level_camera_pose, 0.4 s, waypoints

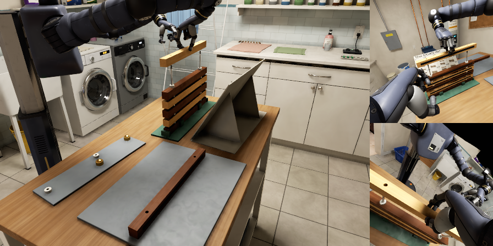R 6 222 1121, 0 100 0, -90 0 44, 22, tips 15 32 123, 24 69 125, 6 69 124, -10 41 59, -21 38 54. L -90 246 1365, -3 85 -52, -84 26 48, 19, tips 17 -23 106, 17 -70 108, 6 -44 74, -10 -40 66, -21 -39 60. Base. Camera 550, -1 46 89, 100 1 0
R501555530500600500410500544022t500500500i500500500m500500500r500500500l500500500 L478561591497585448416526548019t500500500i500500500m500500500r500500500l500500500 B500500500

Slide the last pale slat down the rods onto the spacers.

R502556530500600500411500545007t504533484i497481494m499484494 L478562591497585448416526548019t500501500l499500500 B500500501
